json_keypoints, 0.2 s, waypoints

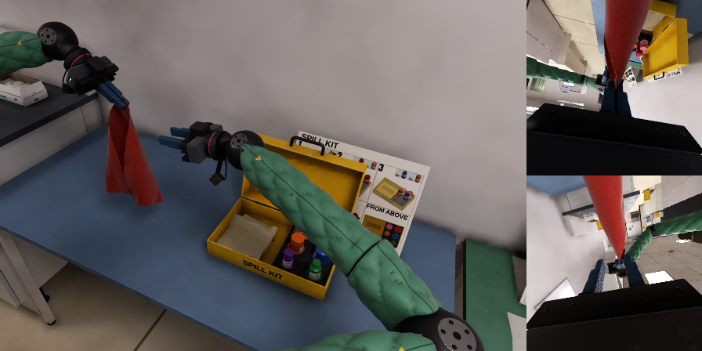R 684 -25 1166, 4 99 -14, -100 4 -1, 34. L 688 111 1215, -3 -83 -56, 100 -4 0, 2. Base. Camera 84 -507 1634, 74 29 -61, 40 -91 6
{"right": {"points": [679.4, -143.6, 1182.8, 711.1, -25.9, 1165.8, 656.9, -23.9, 1165.4]}, "left": {"points": [691.7, 210.3, 1282.3, 698.6, 110.4, 1215.3, 676.7, 111.4, 1215.2]}, "base": [0.0, 0.0, 0.000]}

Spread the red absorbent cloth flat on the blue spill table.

{"right": {"points": [679.5, -143.5, 1182.7, 711.2, -25.9, 1165.8, 657.0, -23.8, 1165.5]}, "left": {"points": [691.9, 210.3, 1282.5, 697.7, 110.5, 1215.4, 677.7, 111.4, 1215.3]}}
